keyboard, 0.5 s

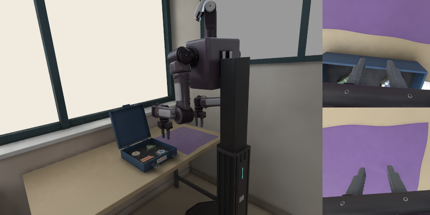R 283 517 1435, 0 100 0, 68 0 -73, 41. L -4 515 1223, 0 100 0, 69 0 -73, 40. Base. Camera 612, -2 23 97, 100 7 0

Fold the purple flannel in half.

B -11 -58 -1.3
